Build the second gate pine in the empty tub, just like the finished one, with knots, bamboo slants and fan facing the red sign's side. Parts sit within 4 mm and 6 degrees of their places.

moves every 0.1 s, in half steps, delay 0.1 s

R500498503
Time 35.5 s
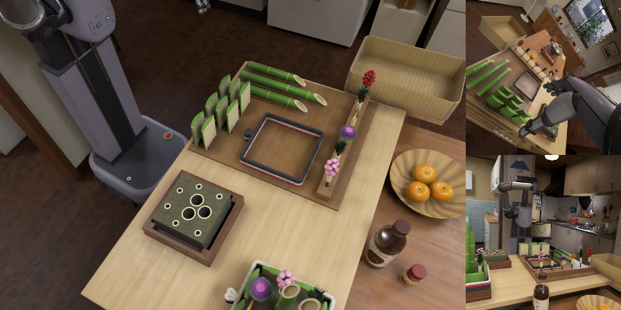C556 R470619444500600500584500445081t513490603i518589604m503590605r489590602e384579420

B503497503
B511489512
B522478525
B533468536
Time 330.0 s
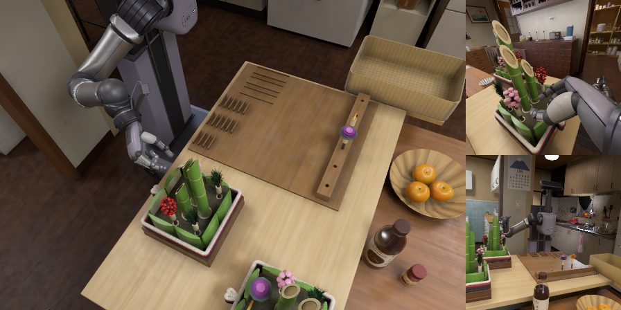C556 R456670366579558478473500404013t513522604i513557605m505537562r492534555e381685443

R645520555496526488500
R651520540496526488500
R647520530495524489500e584412366
R620516523496520492500e579394380
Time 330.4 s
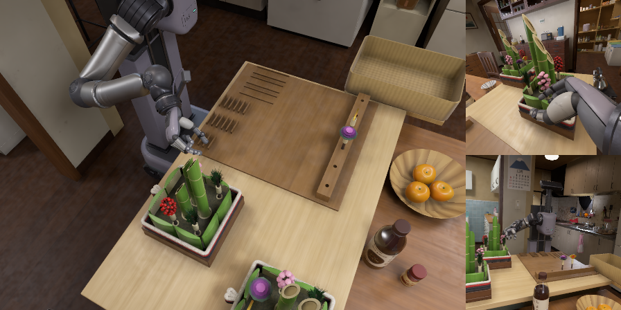C556 R477673376578553466460501409013t513522604i513557605m505537562r492534555e387682432

R592514518495516494500e569386402
R564510510496514495500e557372423
R545506502497512498500e560330432
R544506504498510499500e574298447
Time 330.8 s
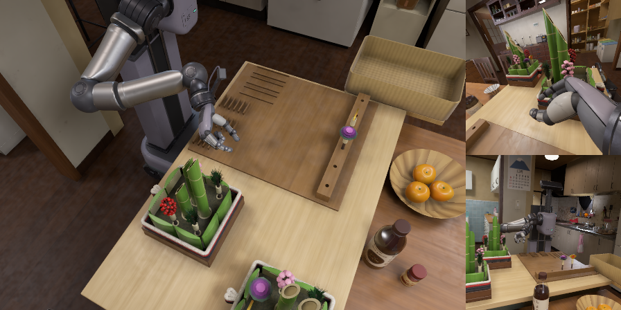C556 R494676379576549458451501413013t513522604i513557605m505537562r492534555e398665415

R549508507498510499500e600306462
R579512516
R613518523
R640522530
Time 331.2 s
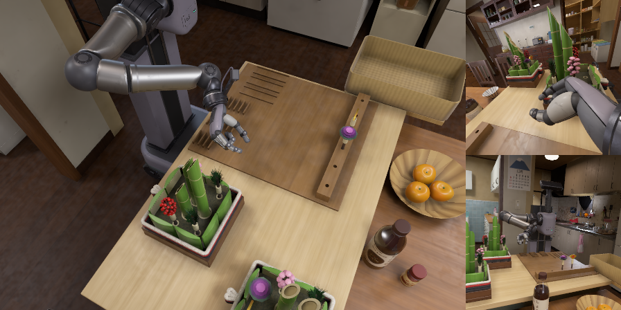C556 R500677378574548452446500416013t513522604i513557605m505537562r492534555e411636408

R654526537
R655528543
R653528546501498498500
R650530551
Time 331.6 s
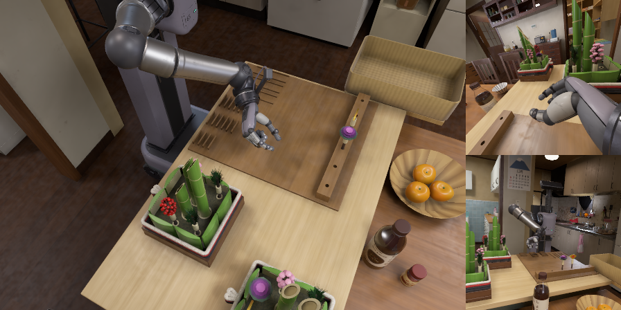C556 R522680382574548452445500416013t513522604i513557605m505537562r492534555e441623409

R647530555
R639530556
R627528555
R605522549
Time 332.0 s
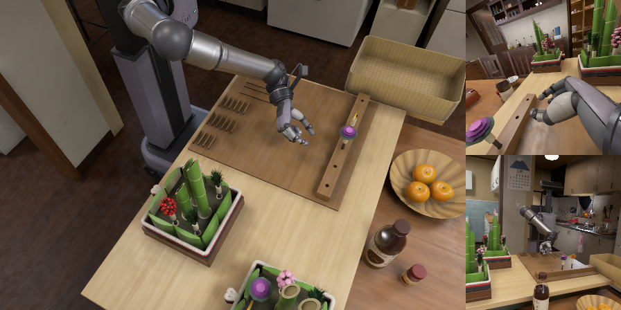C556 R545685389574547452446500416013t513522604i513557605m505537562r492534555e465626417

R582518540
R552510527
hold
hold
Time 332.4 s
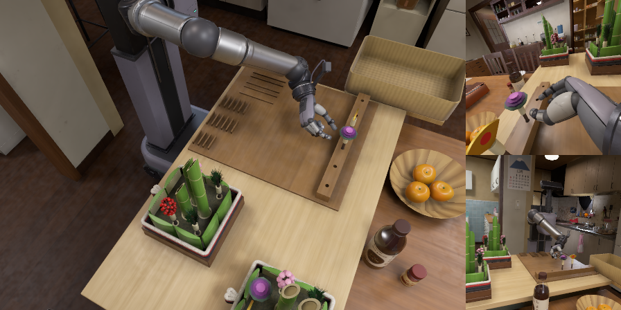C556 R559689396574548453446501416013t513522604i513557605m505537562r492534555e477632425

R502498504
hold
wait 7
R496498502
hold
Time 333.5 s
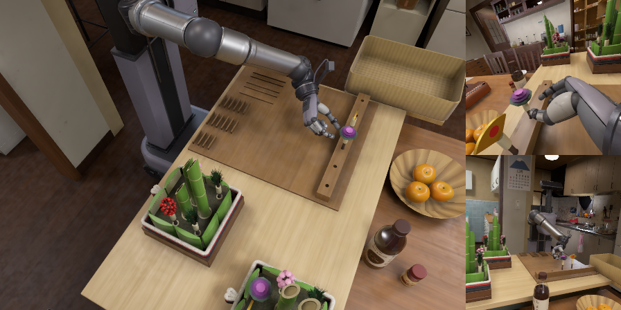C556 R561689396574547453446501416013t513522604i513557605m505537562r492534555e478632426

hold
R499498502
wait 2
R510502497
R519508491497500500500
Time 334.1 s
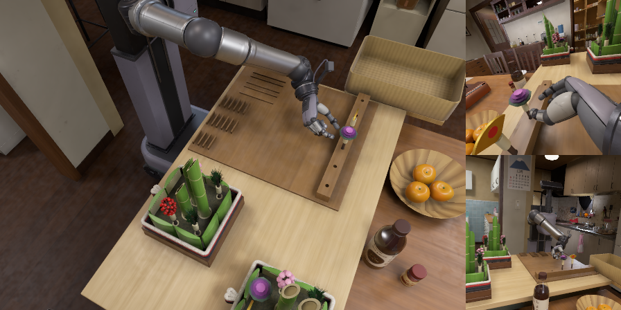C556 R560689396574547453446501416013t513522604i513557605m505537562r492534555e478632426

R528510485
R531510483
R531506483498500499500
R528502485498500499500
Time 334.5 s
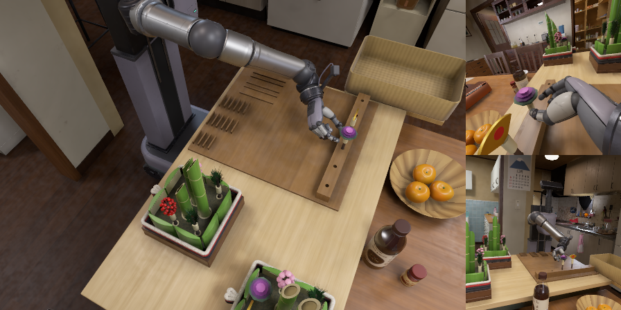C556 R564691394574547452446500416013t513522604i513557605m505537562r492534555e480635428

R520498489
hold
hold
hold
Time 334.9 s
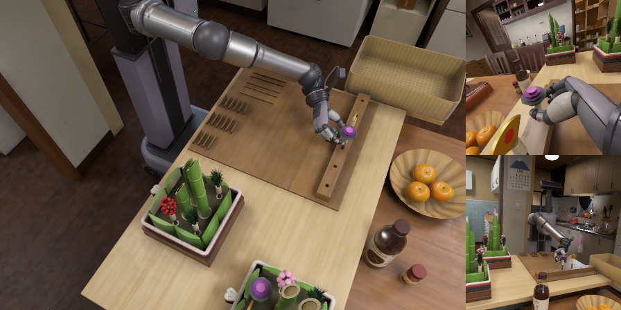C556 R568691392574547452446499416013t513522604i513557605m505537562r492534555e483637429

hold
Rt500503500i500496500
Rt500504500i500495500
Rt500504500i500495500
Rt500504500i501494500
Rt500503500i501494500
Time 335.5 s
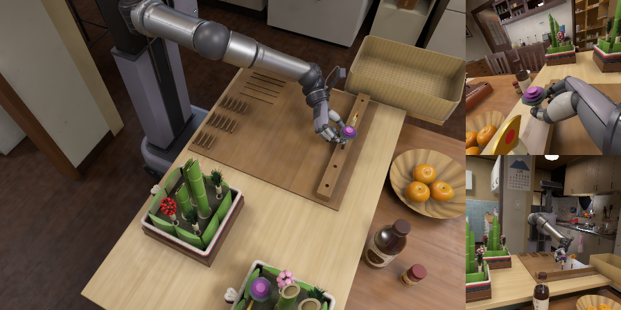C556 R568691392574547452446499416007t513525604i513553606m505537562r492534555e483638430

Rt500503500i501494500
Rt500501500i500497499
Rt501505498i501494497m500500499r500500499
Rt501509497i501492496m500500497r500500497
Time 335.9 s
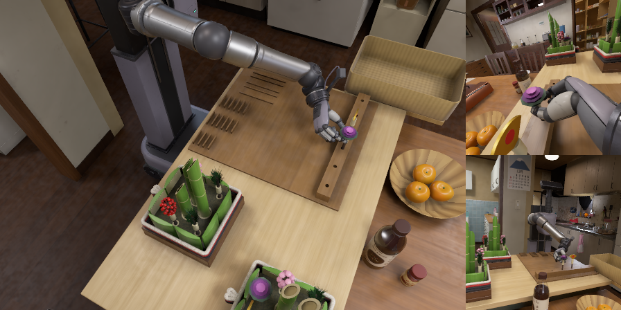C556 R568691392574547452446499416004t513526605i513549606m505537562r492534555e483638430

Ri501493497
R499494502i501493498m500500497
R499468502m500500497r500500498
R494440501i501492498r500500498
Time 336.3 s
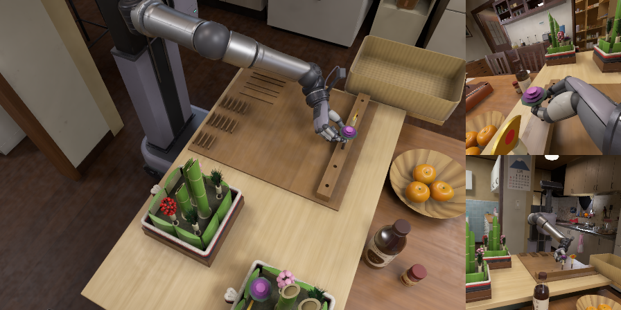C556 R568691392574547452446499416003t513527604i513548605m506537559r492534552e483637430

R476414496m500500497r500500498
R450406487
R414418476500502500500m500500498r500500498e417434444
R383438465500504500500m500500498
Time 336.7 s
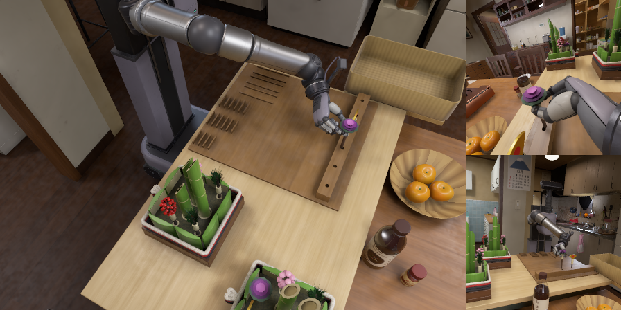C556 R565681391574546452446499416003t513527604i513548606m506537556r492534550e479630427

R362454460
R352462457500504500500m500500498r500501498
R351464459
R347466461500504500500
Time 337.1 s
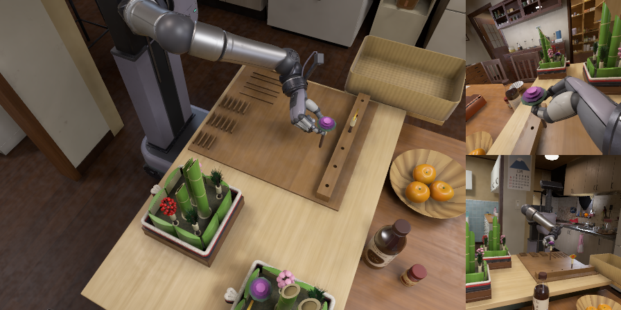C556 R546672385574546451445499417003t513527604i513548606m506537554r492534548e461622417

R347468464500504500500
R347470468500504500500m500501499r500501500
R346470472500504500500
R347472478500504500500e313588484
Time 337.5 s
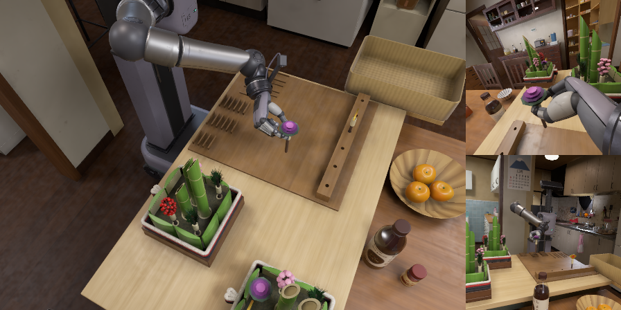C556 R523667378573546449443499418003t513527604i513548606m506537553r492535547e437620410

R355474484
R369480491
R377482494501502498500e367722536
R370484494e390724567
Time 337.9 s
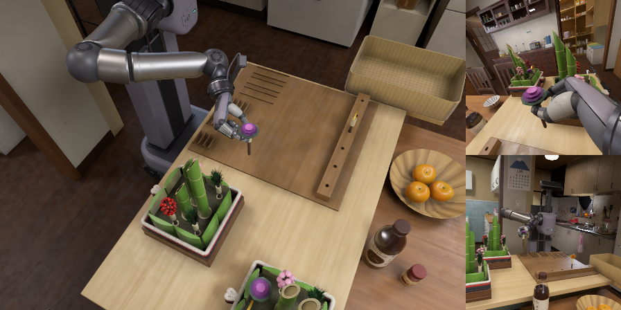C556 R499663374572547448442499419003t513527604i513548606m506538552r492536547e409637408

R355482487500504500500
R338484477500506500500
R333486466499508502500
R338492460
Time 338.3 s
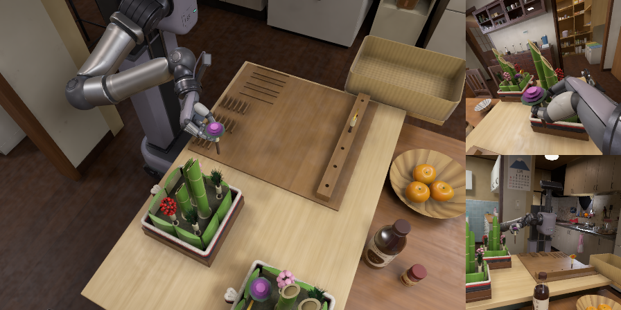C556 R480660373572546449442501419003t513527604i513548606m506538552r492536547e393669420

R360498448499506502500
R401506436
R448518432e493520524
R492540438
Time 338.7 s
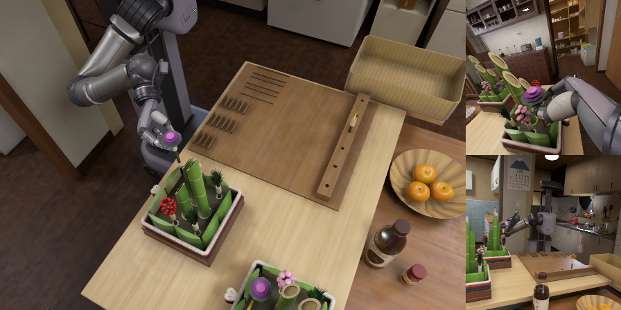C556 R457659366571547447440500420003t513527604i513548606m506538552r492536547e384682435

R517558455
R520570475
R514562490
R507544497
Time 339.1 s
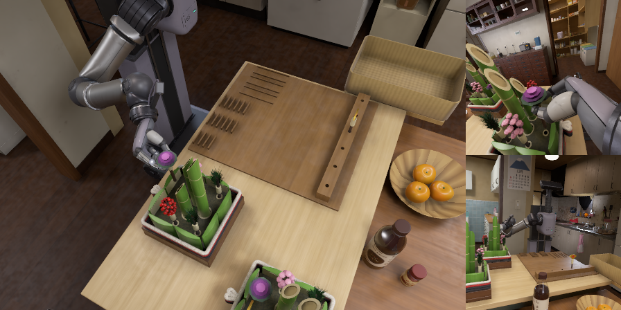C556 R456667358570547446439500421003t513527604i513548606m506538552r492536547e384683436

hold
R502508501
hold
hold
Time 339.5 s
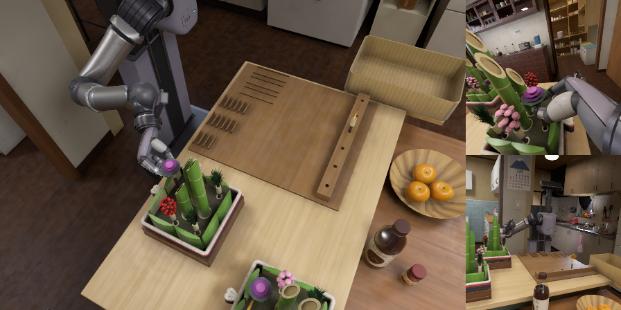C556 R457672357570547446439500421003t513527604i513548606m506538552r492536547e384684438

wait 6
R504498501
hold
hold
hold
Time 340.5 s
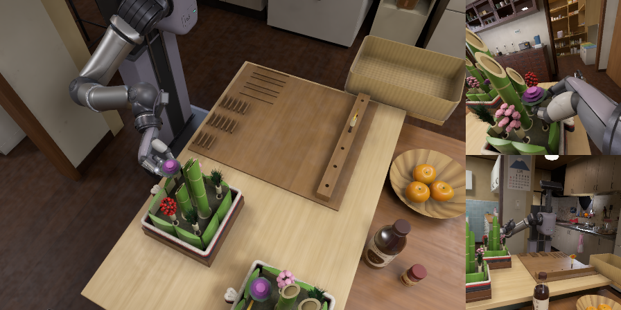C556 R457672357570547446439500421003t513527604i513548606m506538552r492536547e384684437

R502500501
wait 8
R503500500497500500500
R504502498496500502500
hold
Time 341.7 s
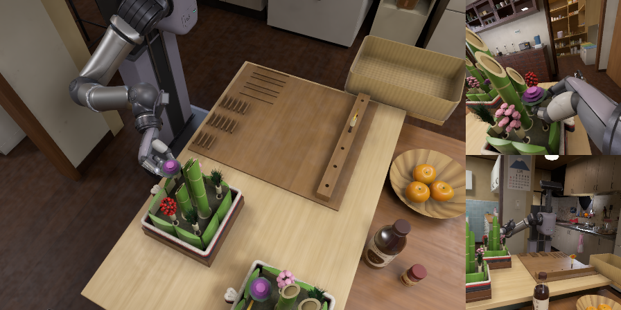C556 R457673357570546446439500421003t513527604i513548606m506538552r492536547e384684437

R503504500
R502508501
R502512501
R502514501
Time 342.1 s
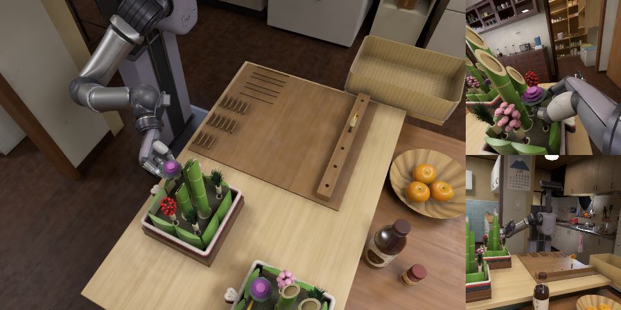C556 R458673357570546445439498421003t513527604i513548606m506538552r492536547e384684438

R502514501
R502514501
R502514501e495496504
R502514501e490490503
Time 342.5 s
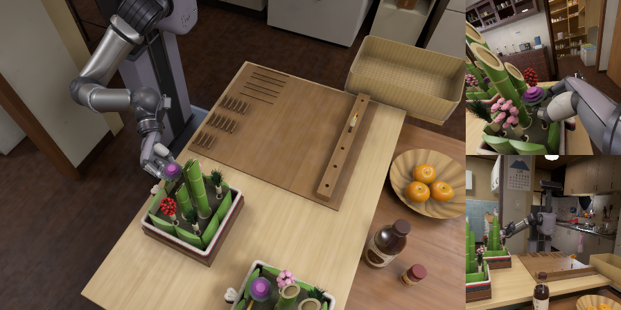C556 R458676357570546446439498421003t513527604i513548606m506538552r492536547e384685438

R502514501501500498500e489488502
R502514501e493492503
R502516501500500497500e495498504
R502516501500500497500e498502506
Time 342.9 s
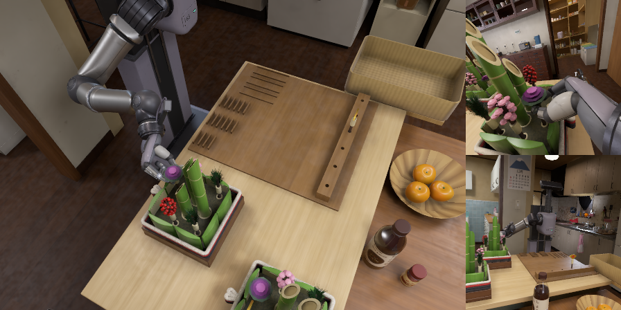C556 R458678356570546446439499421003t513527604i513548606m506538552r492536547e382684439

R503516502
R503514502501500498500
R503514502
R502514501
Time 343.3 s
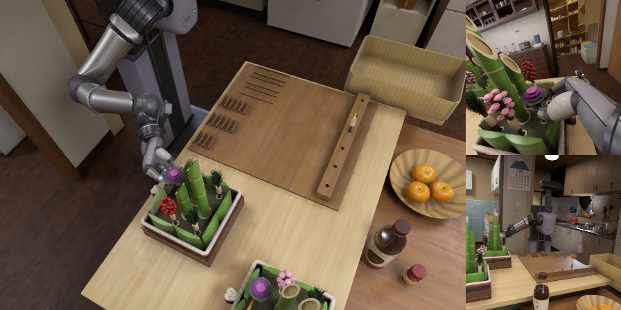C556 R458681357571545446439500421003t513527604i513548606m506538552r492536547e382684440

R502512501e494494501
R502508501e493492500
hold
hold
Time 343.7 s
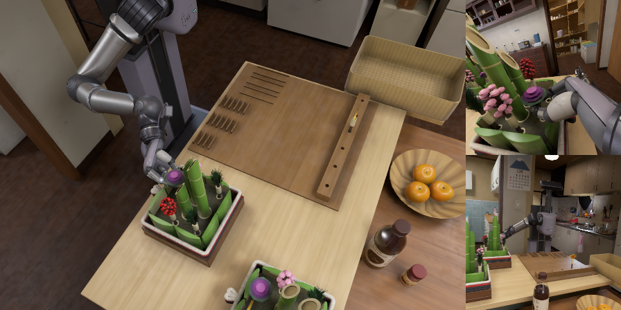C556 R458683357571545446439500421003t513527604i513548606m506538552r492536547e382684440

hold
Rt500506499
Rt500503499i501497499
Rt500499500i500501500
Rt500498500i499502500
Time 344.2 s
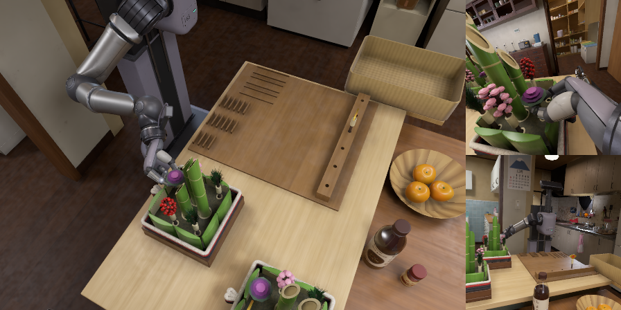C556 R458683357571545446439500421004t513526604i513548606m506538552r492536547e381683440

Rt500497500i499503500
Rt500496500i499504500
Rt500497500i499505500m500500501r500500501
Rt501500500i499505500m500499504r500499504
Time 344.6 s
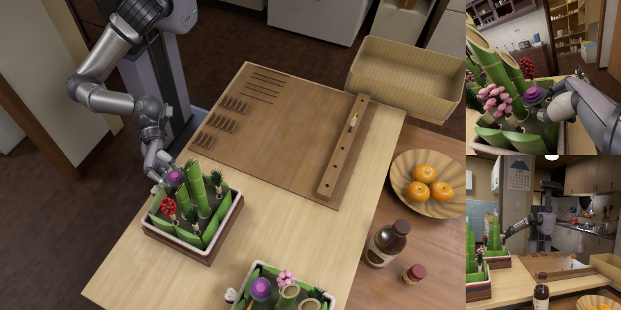C556 R458683357571545446439500421009t512524604i513551606m506538552r492536547e381683440

Rt500501500m500497505r500499504
Rm500499504r500499505
Rm500498504r500499504
R493500507r500499504e490492508
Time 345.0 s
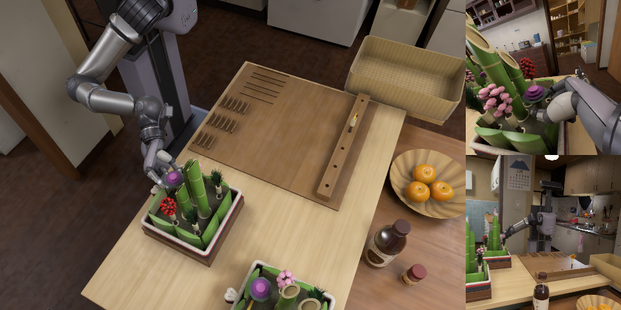C556 R458683357571545446439500421010t513523604i512556606m506536557r492534552e381683440

R481500516m500499503e476482517
R469496527e460470528
R459492535e455464537
R465490529m500501501e463470532
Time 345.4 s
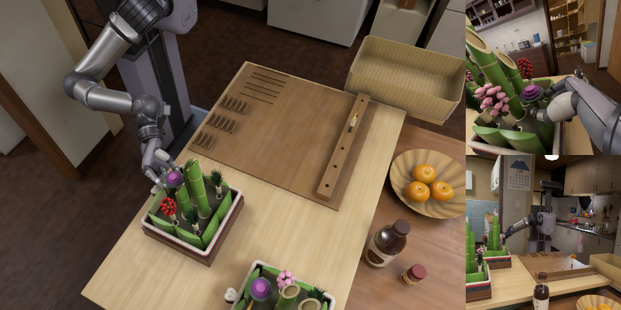C556 R456683358571545446439500421010t513523604i512556606m506535560r492533555e379681442

Re475480522
hold
Rm499501501
hold
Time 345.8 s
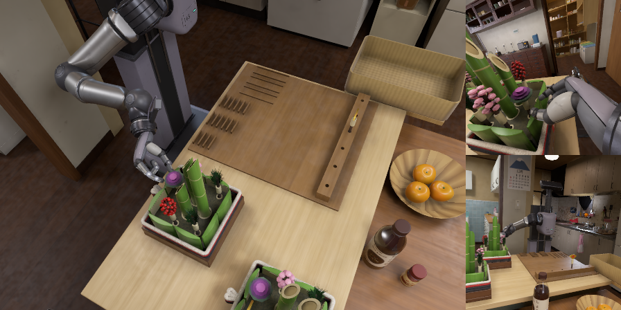C556 R451682362571545446439500421010t513523604i512556606m506536561r492533555e374677446

hold
Rm500501501
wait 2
R496468512502498501500t500498500i500501499
R497438522504496505500
R525420537508490510500i500501500
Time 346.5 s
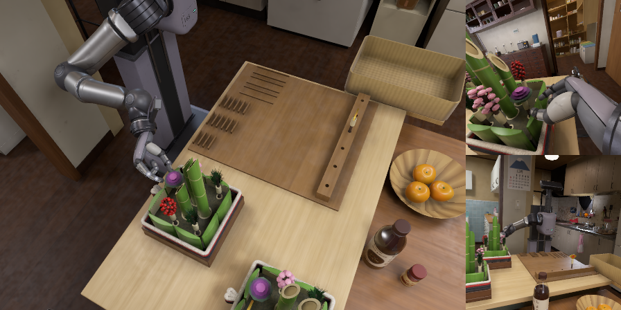C556 R451681362571546446439500421011t513523604i512557606m505537562r492533555e374677446

R564422548511486515500
R606440555512482518500
R630456555512482521500
R642468556511480522500
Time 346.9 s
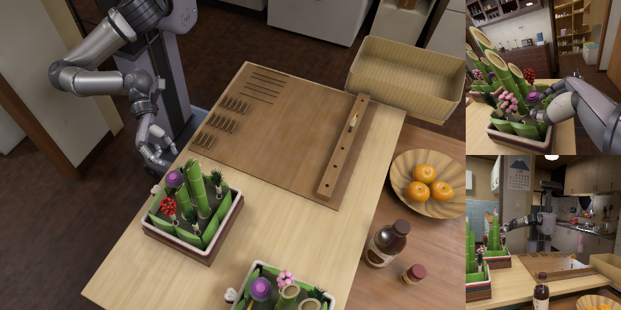C556 R457670368571552453444501417013t512521604i512558605m505537562r492533555e375670439

R646472556511482522500
R646474556509486516500
R648476557
R648478557
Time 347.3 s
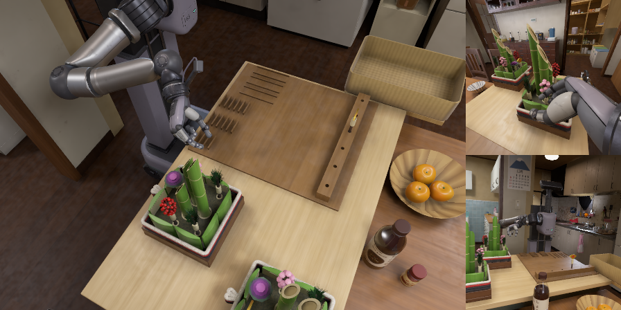C556 R479666376569563463452500412013t512521604i512558606m505537562r492533555e388658420

R647480559
R647486559
R647492559
R647502559
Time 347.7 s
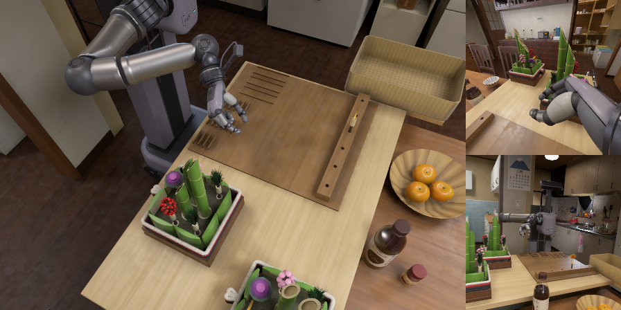C556 R501663385568564464453500412013t512521604i512558606m505537562r492533555e409641408

R647512559
R647524559
R644536559
R640548559e654494537
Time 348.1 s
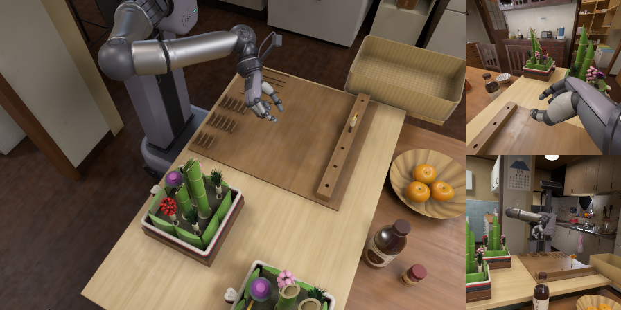C556 R524664393568564464453500412013t512521604i512558606m505537562r492533555e435629407

R636558556e649514546
R632568556
R627574552
R619576549
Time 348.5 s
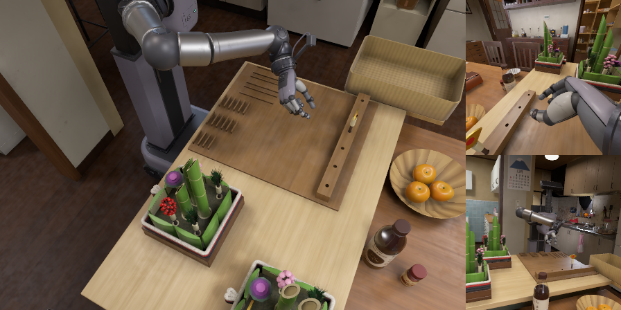C556 R545673401568564464453500412013t512521604i512558606m505537562r492533555e458629413

R610572545
R592560540
R570546532
R542526520
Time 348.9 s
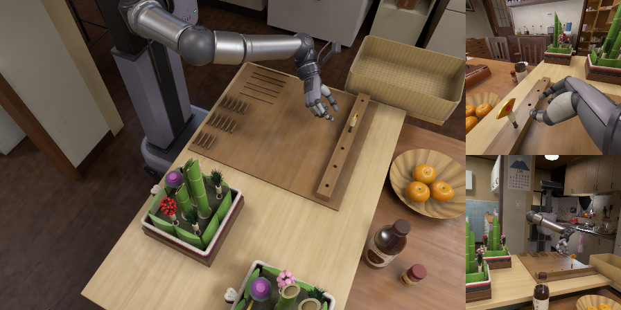C556 R563684407568564464453500412013t512521604i512558606m505537562r492533555e476636423

R521512512
hold
hold
hold
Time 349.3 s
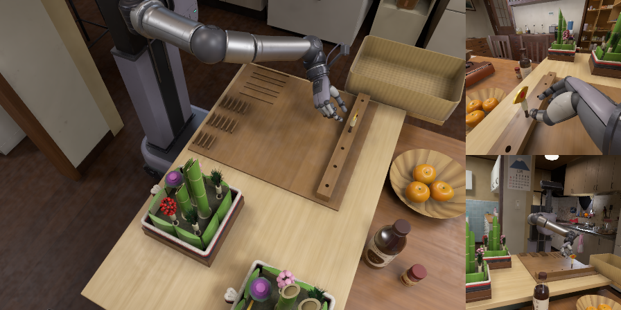C556 R568688410568564464453500411013t512521604i512558606m505537562r492533555e481639427

R499498502
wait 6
R496498502
hold
hold
hold
